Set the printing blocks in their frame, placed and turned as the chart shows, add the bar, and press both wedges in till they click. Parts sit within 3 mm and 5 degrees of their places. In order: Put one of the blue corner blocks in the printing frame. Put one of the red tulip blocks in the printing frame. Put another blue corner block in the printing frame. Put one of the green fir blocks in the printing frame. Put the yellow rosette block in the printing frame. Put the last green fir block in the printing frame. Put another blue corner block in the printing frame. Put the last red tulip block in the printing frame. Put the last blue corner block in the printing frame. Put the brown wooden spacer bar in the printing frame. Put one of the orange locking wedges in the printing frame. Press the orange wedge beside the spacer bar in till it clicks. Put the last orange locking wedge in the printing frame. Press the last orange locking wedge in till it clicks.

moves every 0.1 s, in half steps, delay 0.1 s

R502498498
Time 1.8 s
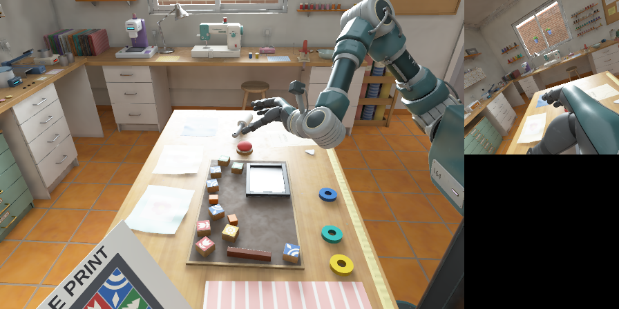C532 R512587437414541530525483595096t515488623i521606624m504606625r487607622l472604602e584531455

Rm500498500
Ri498500500m500481499r500489501l500498501
Ri496500500m500456485r500458494l502476507
Ri495500500m502444462r502436467l506446496
Rm502457456r503447447l507438468
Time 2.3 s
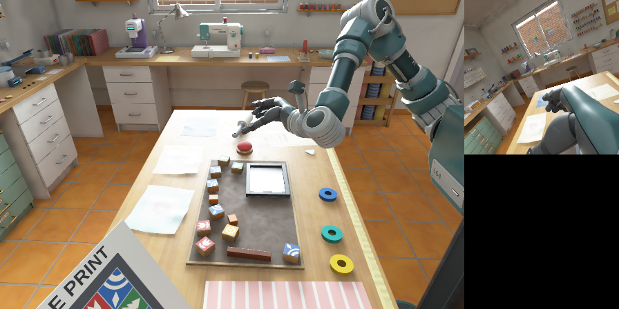C532 R512587437414541530525483595087t515488623i518605624m504574618r487579621l473591608e584530455

R504500498i498500500m502481467r502475452l504461454
Rl501487464
Rm500499493l501500483
Rm500500496r500500498l501500495
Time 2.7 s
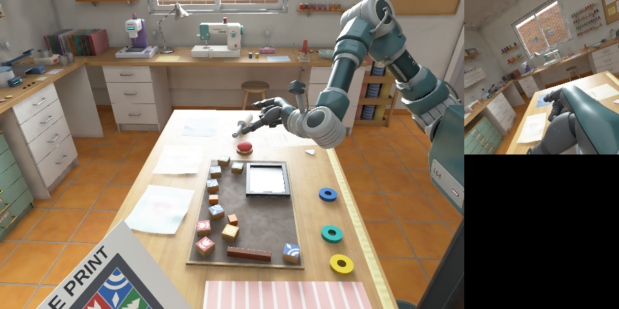C532 R512587437414541530525483595072t515488623i516605624m506544578r490540568l478539564e584530455

R502494498l501500496
R502482498l500500498e498486500
R502468498e498470498
R504454498e500458500
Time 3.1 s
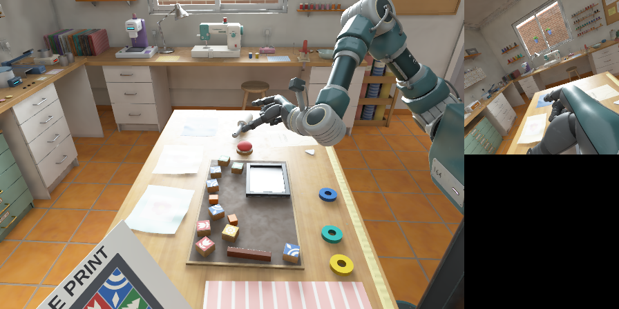C532 R512584437414541530525483595072t515488623i516605624m506544575r490540566l479539560e584529455

R504448498e502456502
R502448498e502456502
R502454498e498460500
R502460498e496460498
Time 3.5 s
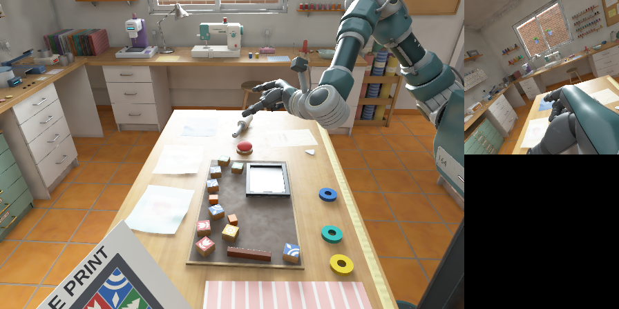C532 R512574437414541530525483595072t515488623i516605624m506544575r490540566l478539560e585520455

R502458498e496460498
R504458496e498460498
R504456496e498460500
R504458498e498460500
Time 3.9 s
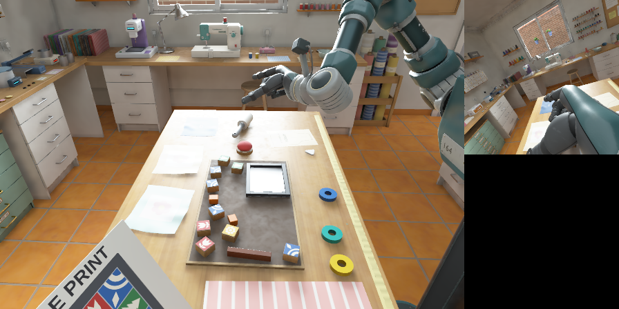C532 R512565437414541530525483595072t515488623i516605624m506544575r490540566l478539560e585511455

R502464498e496462498
R502478498e492472497
hold
hold
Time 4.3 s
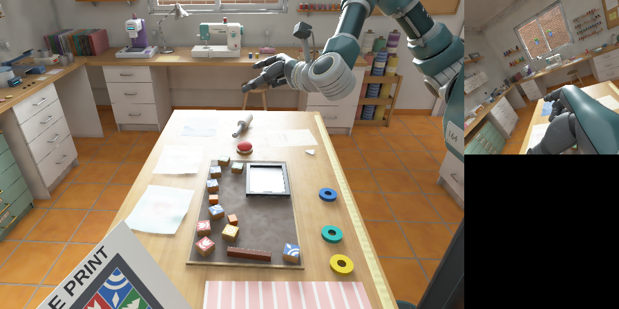C532 R512559437414541530525483595072t515488623i516605624m506544575r490540566l478539560e584503455

hold
hold
hold
B500500502
B498499508
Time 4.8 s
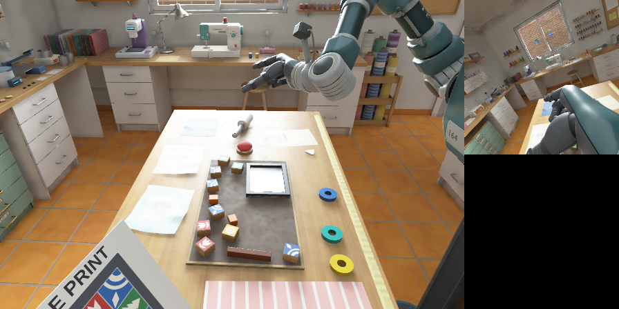C532 R512559437414541530525483595072t515488623i516605624m506544575r490540566l478539560e584503455

B496497519
B493495530
B492493540
B490491549
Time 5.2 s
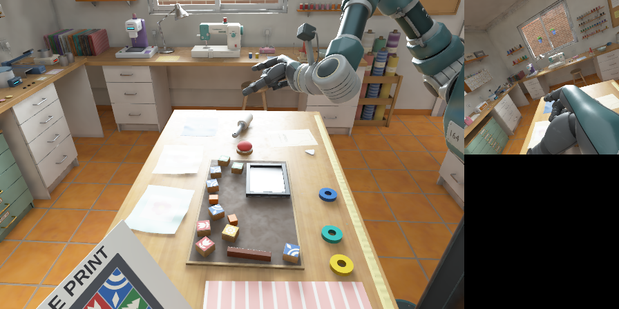C532 R512559431413541526521483596072t515488623i516605624m506544575r490540566l478539560e583503453

B488490558
B486489565
B485488571
B485486576
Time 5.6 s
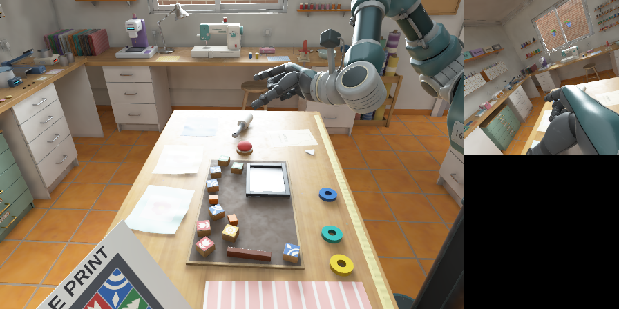C532 R514559414410541514507483598072t515488623i516605624m506544575r490540566l478539560e582503444

B484486580
B483486582
B483486583
B483485582
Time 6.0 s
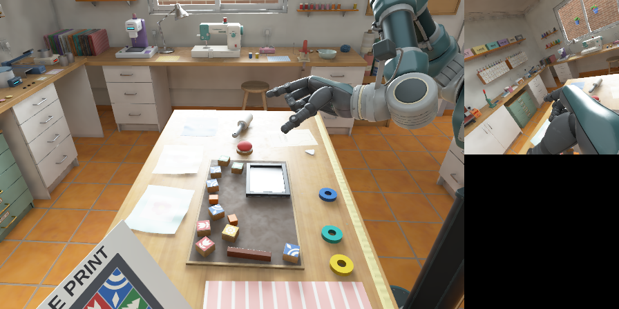C532 R522559388409541493485483597072t515488623i516605624m506544575r490540566l478539560e582503431

B484485580
B485486577
B486488572
B486489566
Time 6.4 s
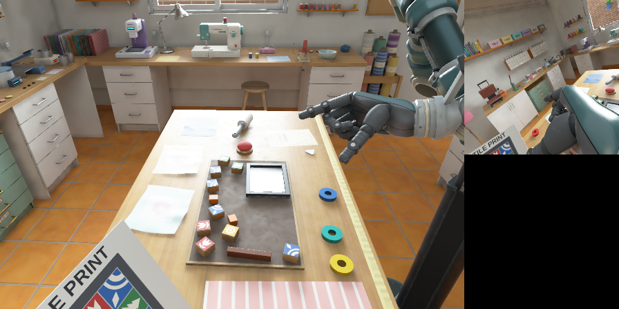C532 R540559360414541470460483590072t515488623i516605624m506544575r490540566l478539560e585503419

B488490559
B489491551
B491493541
B493495531
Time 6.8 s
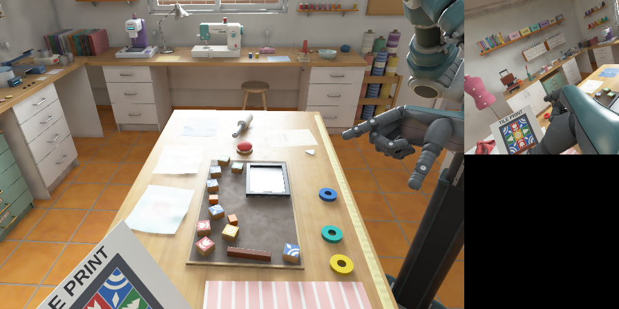C532 R555559344421541455445483582072t515488623i516605624m506544575r490540566l478539560e589503410

B496497521
B498498510
hold
hold
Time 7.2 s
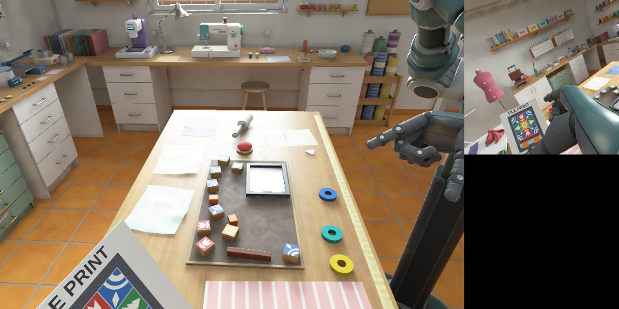C532 R562559339424541449439483578072t515488623i516605624m506544575r490540566l478539560e591503407

hold
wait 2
R504500500
R504502500500500498500
R508508497497498494500
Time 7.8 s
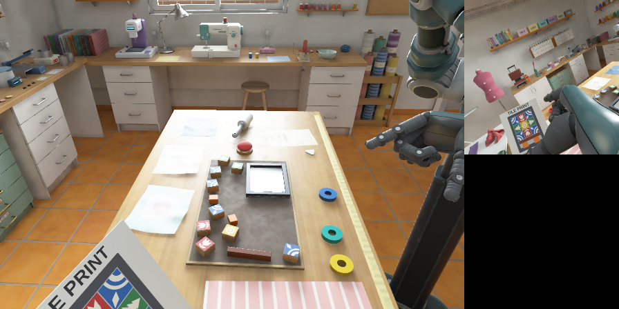C532 R562559339424541450439483578072t515488623i516605624m506544575r490540566l478539560e591503407

R511514495495498490500
R513520494495498489500
R517524492492498485500
R521528490490498479500
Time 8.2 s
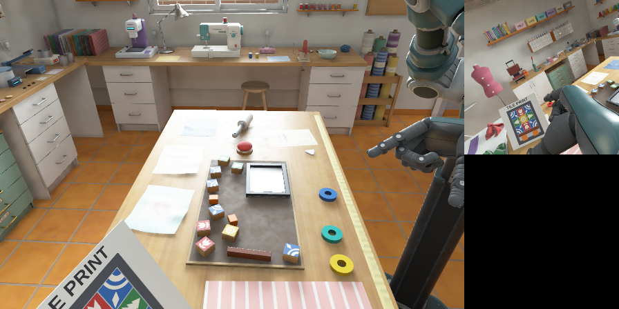C532 R563562338427544448438489577072t515488623i516605624m506544575r490540566l478539560e589504407

R523532489489498475500e472522499
R527534489487498473500e468526500
R531538487487498469500e468528500
R536538484484498466500e468530502
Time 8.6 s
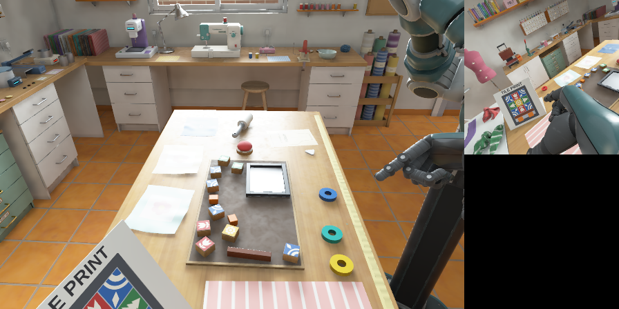C532 R568569335436551443436506577072t515488623i516605624m506544575r490540566l478539560e584508407

R540538483482500462500e464532504
R545538485481502458500e462536504
R549534485479502454500e460538506
R551530484479504452500e459542511
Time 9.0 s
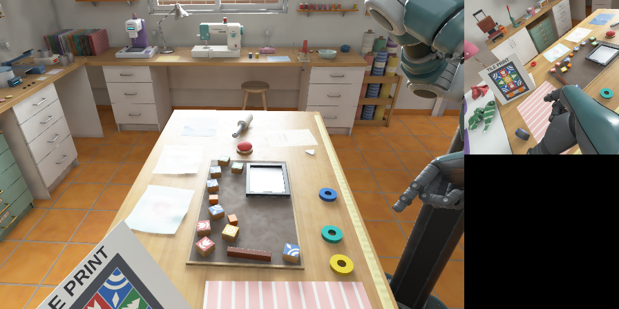C532 R576578332451559436442533575072t515488623i516605624m506544575r490540566l478539560e577514408

R551524486476508448500e457548511
R553518486476510444500e455552515
R553510486476512442500e456554517
R551500486475516438500e456556521
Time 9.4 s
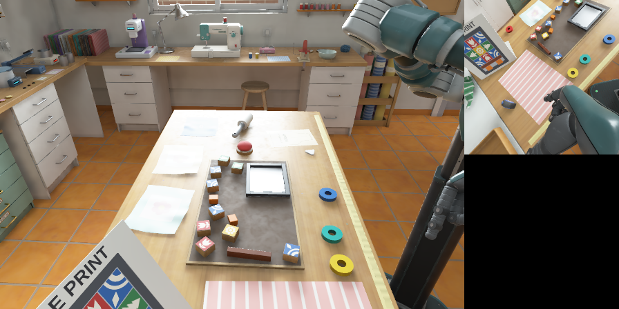C532 R587583328470563428464563569072t515488623i516605624m506544575r490540566l478539560e569524410

R547488487475520436500e456560523
R541478487475522434500e457564529
R533468488474524430500e459566533
R521456492476526428500e460570539
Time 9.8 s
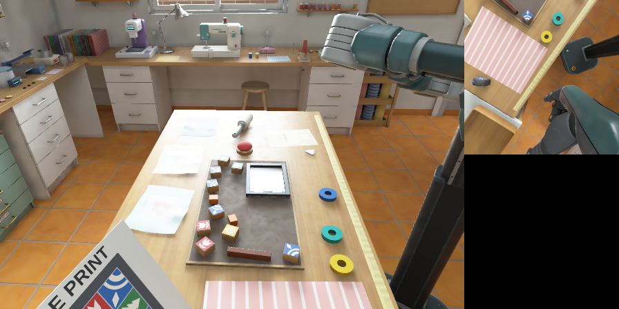C532 R597581325487559420507581558072t515488623i516605624m506544575r490540566l478539560e560535415

R510444497476530428500e463568544
R496436500478532426500e467568548
R489426505477532422500e470572554
R487418508477528416500e475576551
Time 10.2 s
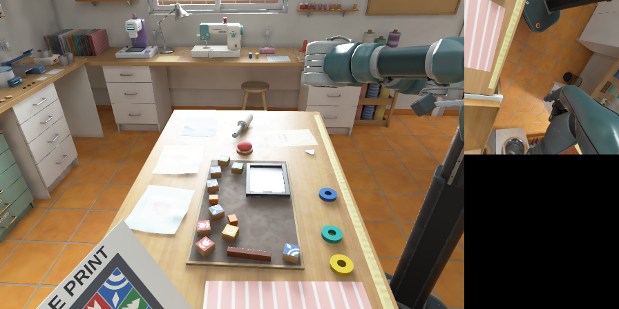C532 R600570324497548412560571537072t515488623i516605624m506544575r490540566l478539560e552549423

R495408511476522408500e481578548
R506398513475514398500e487578548
R504388516474510392500
R486384520474508390500
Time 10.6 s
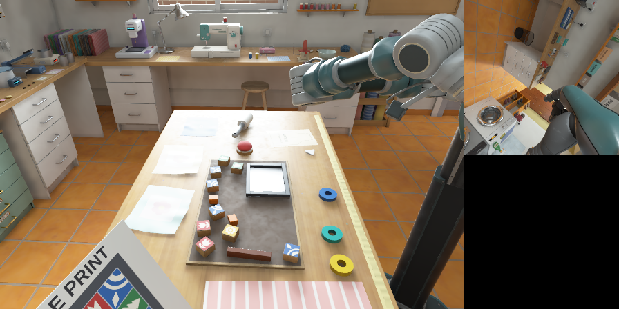C532 R598553325506535406594530517072t515488623i516605624m506544575r490540566l478539560e548564433

R454386525476510390500
R419394531480514390500e506576536
R385408537484518389500e509572541
R362432543488520389500e513570543
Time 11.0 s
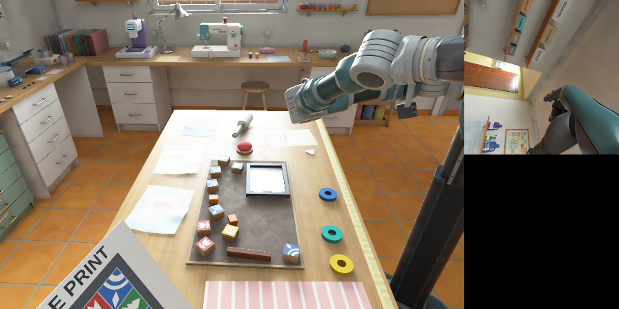C532 R588526331515506401584446510072t515488623i516605624m506544575r490540566l478539560e549579441

R350456549490520392500e515564547
R359482552495516402500
R379498552500510413500
R409510548502506425500
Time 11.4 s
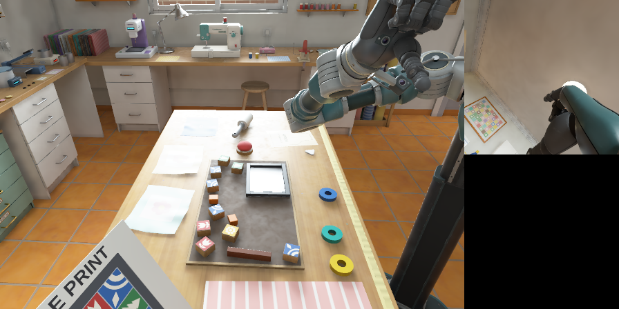C532 R557515341501494400524403506072t515488623i516605624m506544575r490540566l478539560e551591451

R434516543505502435500e516532532
R452524540508496443500e515530530
R466530536512492446500e514524533
R474536535514490446500e514522535
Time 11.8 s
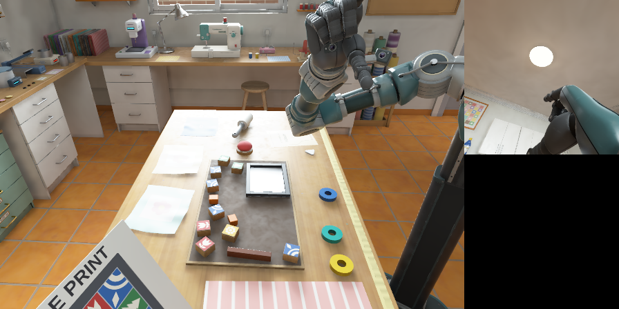C532 R540519350498498400475403502072t515488623i516605624m506544575r490540566l478539560e554597459

R473542543520490441500e515516541
R460548559523492435500e517516546
R448548576523498431500e517514548
R445546589523504431500e519514546
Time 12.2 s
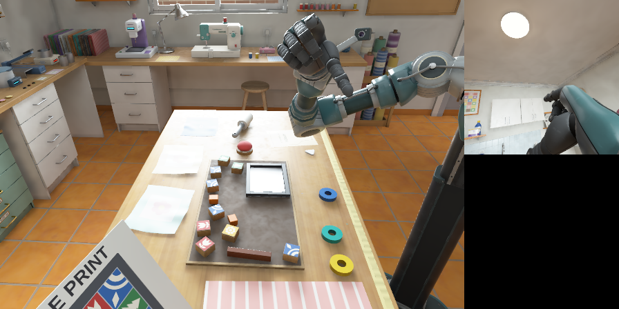C532 R533528360507511401437423488072t515488623i516605624m506544575r490540566l478539560e557602467

R454546596523506433500e519510544
R467550598521506435500e521510544
R477566597521508435500e525514548
R478584591519512439500e534520549
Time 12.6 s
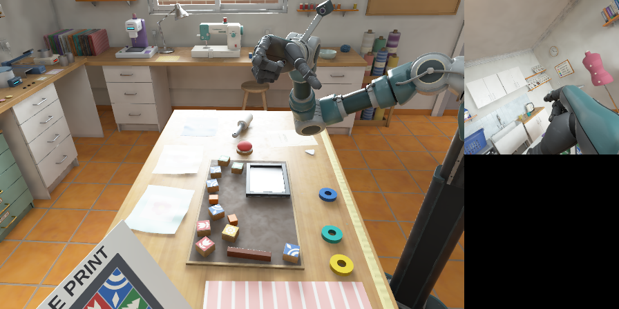C532 R522539380512521403408465481072t515488623i516605624m506544575r490540566l478539560e562605476

R475600581516516444500e540526550
R474606571515520450500e544526551
R477606569515522454500e546520551
R484600574515524456500e548516551
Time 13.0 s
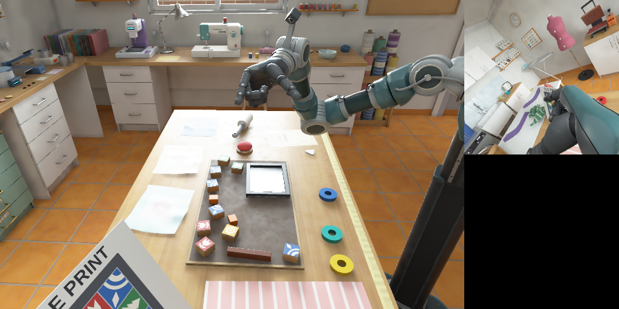C532 R517560398511527404401508490072t515488623i516605624m506544575r490540566l478539560e570610486

R489596580514526458500e548512551
R493590583514528462500e548506553
R498584587514528464500e548502551
R500574595514526466500e548498549
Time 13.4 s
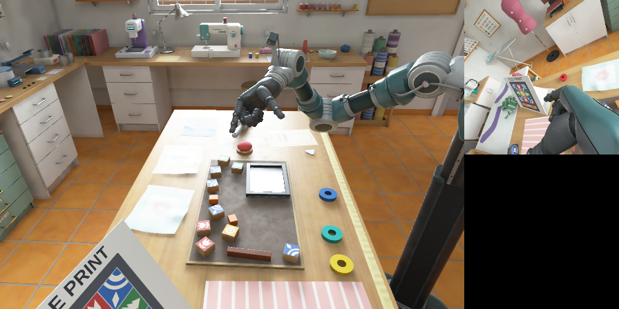C532 R513578413504533406406534508072t515488623i516605624m506544575r490540566l478539560e580613497

R503566604515526472500e552496549
R505560620516524478500e558496548
R507550636516520484500e563498545
R512542644515516488500e565498541
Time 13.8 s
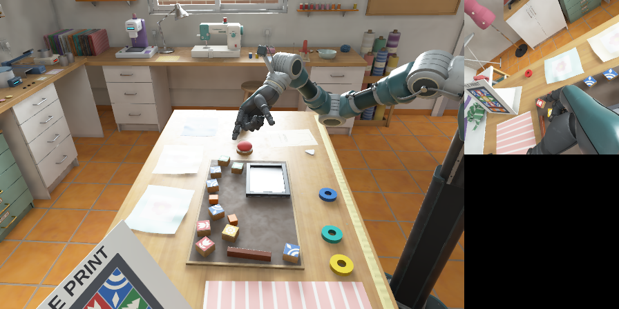C532 R513595438493543410422553532072t515488623i516605624m506544575r490540566l478539560e592613507

R520532645515514490500e565496539
R530526640515510494500e564492537
R539520635516504498500e566488535
R548514625518496500500e566484533
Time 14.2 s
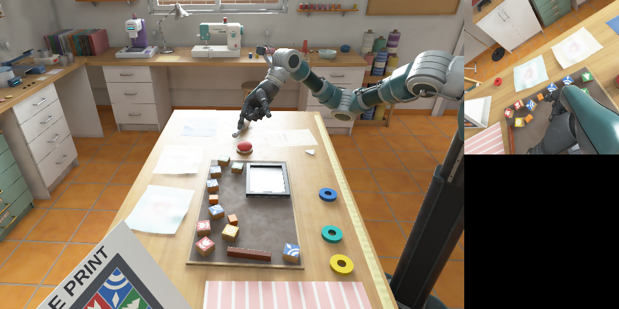C532 R516603468488553416430555545072t515488623i516605624m506544575r490540566l478539560e606612516

R552508609518488502500e559480528
R550502587517484504500e553480524
R546500571515482506500e547480521
R545496561515482506500e540480518
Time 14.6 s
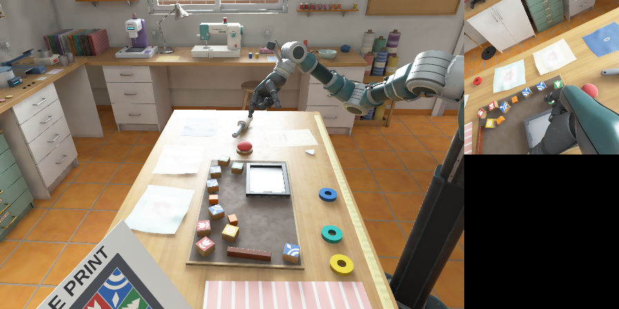C532 R527606493492563423426548547072t515488623i516605624m506544575r490540566l478539560e619609522

R542494554513484507500e536480514
R540492548513484507500e532480513
R535490542511484507500e530482513
R532488537511486507500e525482511
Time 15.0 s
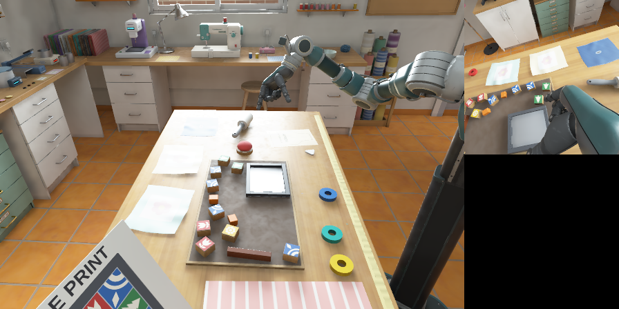C532 R536605505498570429418540541072t515488623i516605624m506544575r490540566l478539560e628605525

R530488533511488507500e523484510
R527488529509490505500e521484508
R525490525509490505500e517486506
R523490522507492505500e515488504
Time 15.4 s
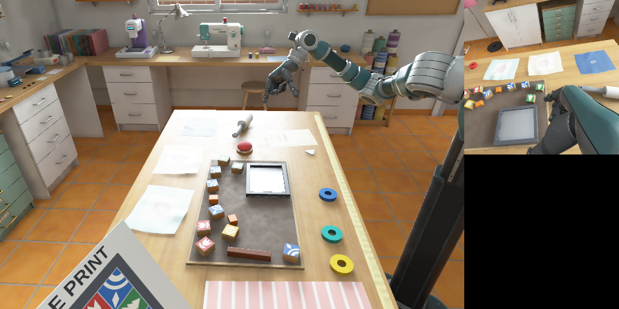C532 R542603513501575434413533536072t515488623i516605624m506544575r490540566l478539560e634602527

R518490516506492503500e511490505
R515490512504494504500e508492503
R511492509504496504500e506492503
R509496505
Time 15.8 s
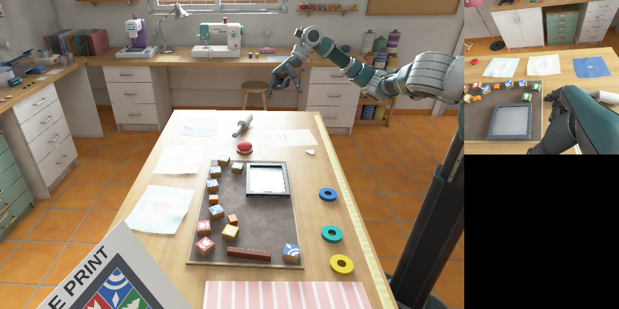C532 R546601518502578437410529533072t515488623i516605624m506544575r490540566l478539560e637600528

R504498502502498500500
hold
hold
hold
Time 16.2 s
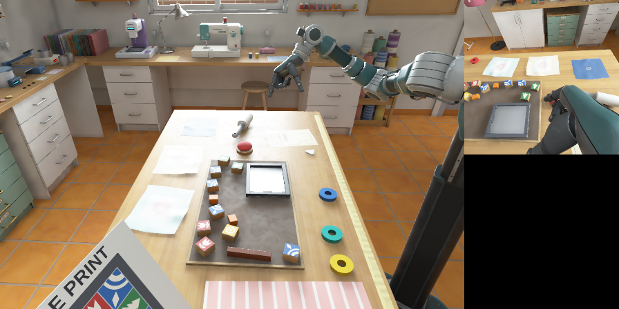C532 R548600519503579438409528531072t515488623i516605624m506544575r490540566l478539560e638599528

R502498496
hold
hold
R502498496
R501498494
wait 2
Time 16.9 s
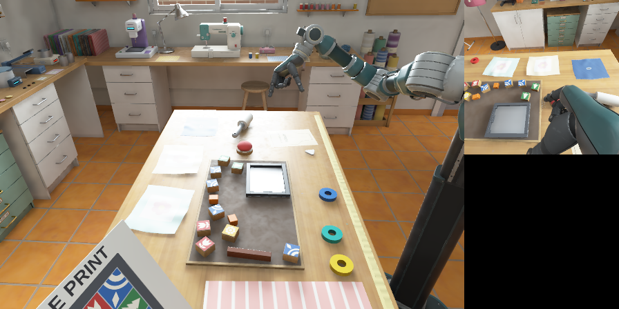C532 R548600519503579438409528532072t515488623i516605624m506544575r490540566l478539560e638599528

hold
R491506487500504502500t500505501i500496501e487520491
R477516476500512504500t500508502i500492502m500500499r500501499l501500499e472546479
R457530460503520506500t500501500i500499500l501500500e458570464
R444540448503528508500t500503500i500497500e464566462
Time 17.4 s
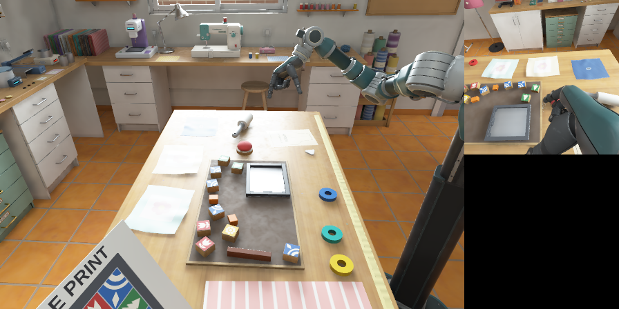C532 R545602517499579438410527535066t515492624i516601625m506544575r490540566l478539560e636603526

R435548441503532510500t500507500i500493500e476552464
R437552441503534510500t500514500i499486500
R437554441505534510500t500513500i499487500
R437556441505532508500t500512500i500487500
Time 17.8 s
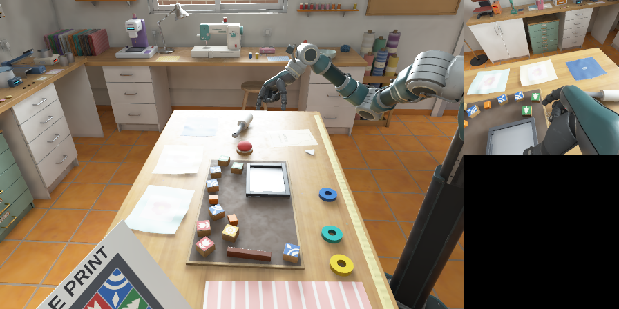C532 R532612506482579442419521554054t515500624i515593625m506544574r490540566l479539560e630615518

R435558441505532508500t500504500i500495500
R435560441505532508500t500516499i501484499m500500498r500500499l500501498
R437560441507532507500t500504500i500497500m500499500r500500501l500501500
R437560443507532507500t500503500
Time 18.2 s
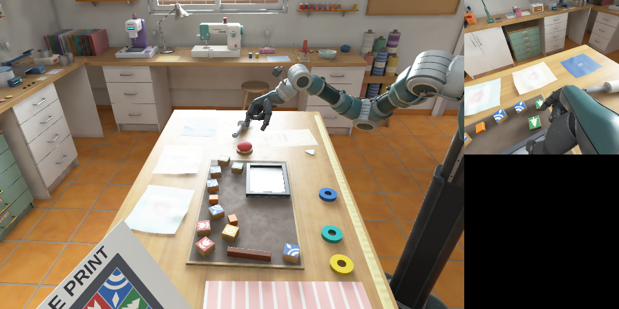C532 R517624495465579451432515572036t515511624i515580625m506544574r490540566l479539559e624623511

R437560443507532507500r500500501l500500501
R437560443509532507500m500500501
R440562444509532505500e441528440
R440564446507530505500e443524436
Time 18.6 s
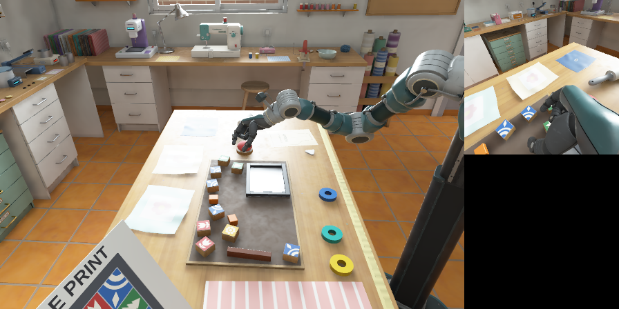C532 R503637483451580464450508586032t515514624i515579625m506543574r490540566l479540559e613630500

R442562448507528505500e442520432
R446558450509526505500e444516430
R459546460506522503500
R473532475504514504500
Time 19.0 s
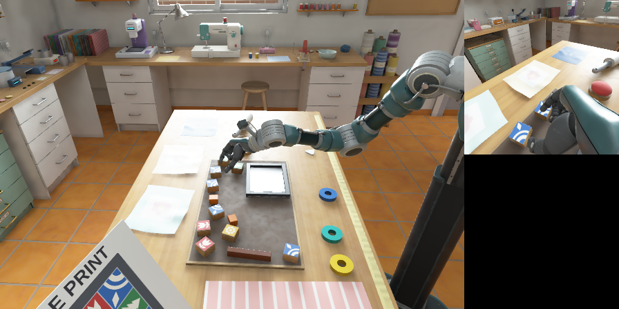C532 R490650473442579480469502595032t515514624i515579625m506543574r490540566l479540559e602635486

R489514489502508502500
hold
hold
hold
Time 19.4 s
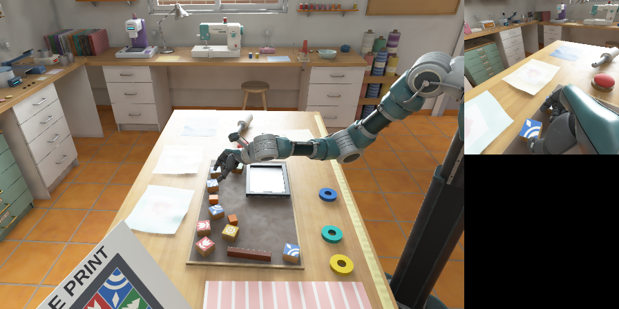C532 R486655469440579486476499597032t515514624i515579625m506543574r490540566l479540559e598636480

hold
hold
R504498502
R504500504
R504500504
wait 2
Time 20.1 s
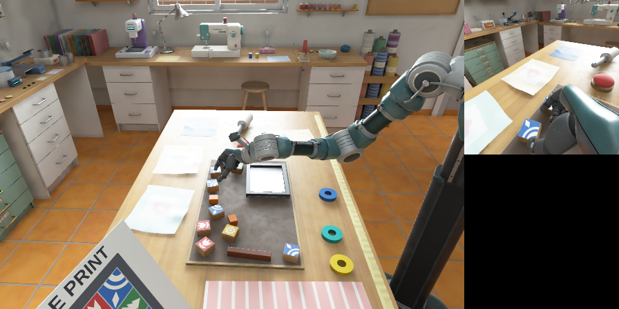C532 R486655470440579486476499597032t515514624i515579625m506543574r490540566l479540559e598636480

R498504498
R491512495
R483520492
R479528490
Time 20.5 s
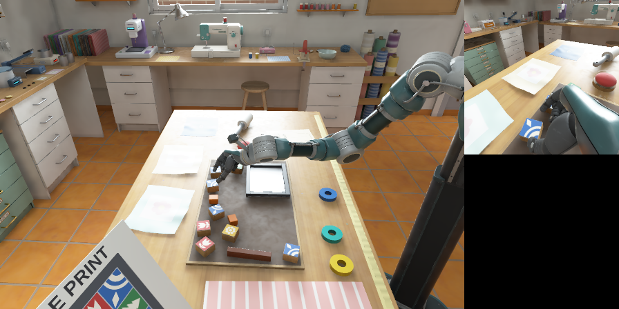C532 R485657469440579485476499597032t515514624i515579625m506543574r490540566l479540559e597636480

R481530492498500500500
R489528495t500503500i500497500
R498520498t500505500i500495500
R502512500t500505500
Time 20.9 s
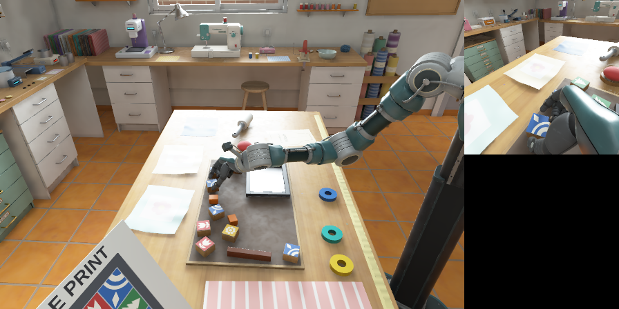C532 R481663468440579485476500597030t515515624i515578625m506543574r490540566l479540559e595636477

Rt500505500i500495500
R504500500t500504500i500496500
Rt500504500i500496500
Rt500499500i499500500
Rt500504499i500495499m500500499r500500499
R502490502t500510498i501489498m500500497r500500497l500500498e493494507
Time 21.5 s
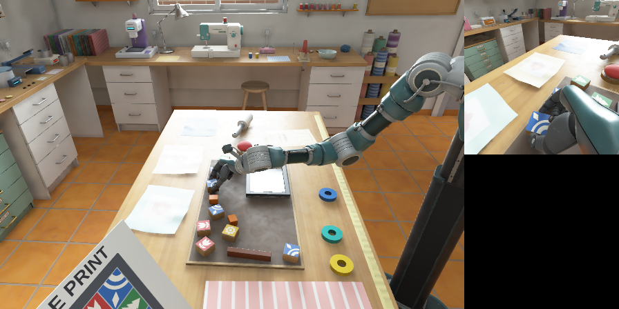C532 R481664468440579485476500597023t515521625i515573625m506543574r490540566l479539559e595636476

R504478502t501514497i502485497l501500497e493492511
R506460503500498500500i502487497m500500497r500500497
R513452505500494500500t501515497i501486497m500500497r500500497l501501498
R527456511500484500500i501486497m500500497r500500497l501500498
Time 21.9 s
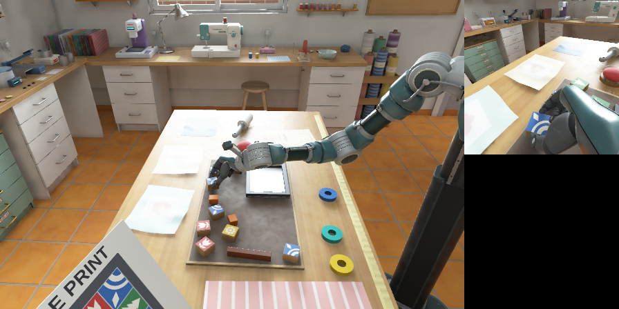C532 R482661468441579485475500597021t515522624i515571625m506543571r490540563l479540557e595635478

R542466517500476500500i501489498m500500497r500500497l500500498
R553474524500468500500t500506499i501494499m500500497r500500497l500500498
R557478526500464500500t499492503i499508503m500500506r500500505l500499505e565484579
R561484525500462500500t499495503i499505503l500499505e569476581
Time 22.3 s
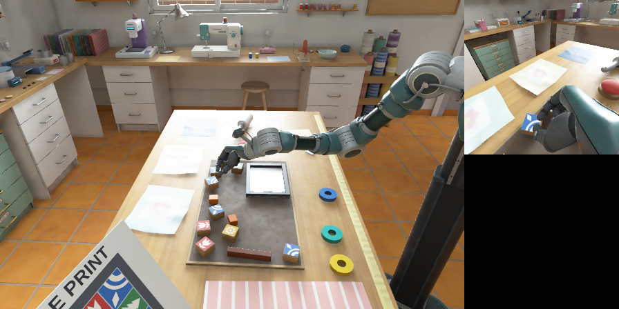C532 R487653470443579477463500593000t516536621i517558622m506543568r490540561l479540555e603634488

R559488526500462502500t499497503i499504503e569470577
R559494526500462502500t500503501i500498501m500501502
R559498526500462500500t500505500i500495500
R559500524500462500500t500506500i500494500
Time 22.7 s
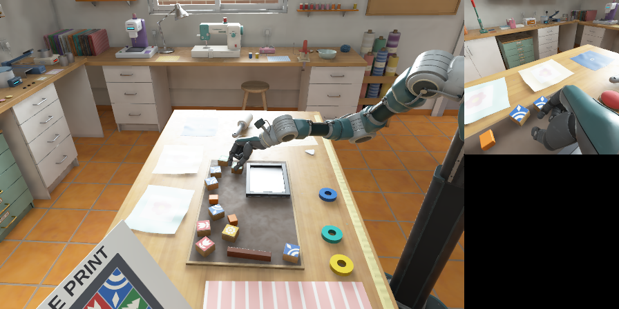C532 R502651476452579461437500577006t515532625i516562626m506543574r490540566l479539559e618629504

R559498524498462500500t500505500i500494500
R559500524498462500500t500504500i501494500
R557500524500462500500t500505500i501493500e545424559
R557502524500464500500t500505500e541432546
